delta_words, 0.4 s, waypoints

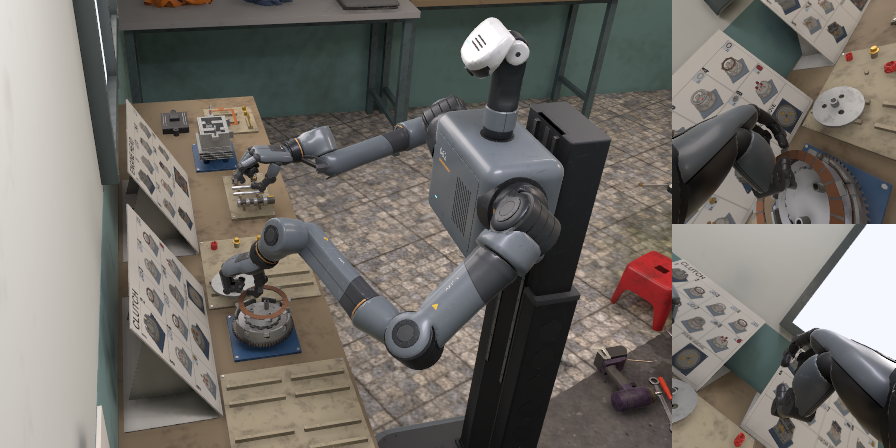R -190 954 1598, -60 75 -28, -69 -66 -30, 14, tips 17 25 108, 26 67 109, 6 44 75, -13 40 66. L -169 1059 1298, 0 100 0, 96 0 -30, 5, tips 17 -30 108, 25 -57 109, 6 -44 68, -13 -41 61. Base. Camera 1154, 2 55 83, 100 -4 0

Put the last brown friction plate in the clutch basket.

R right 0 tipaway 0 open 1t500500500i500500500m500500500r500500500 L left 1 down 3 away 1 tipleft 1 close 5t501496498i500503499m500500500r500500500
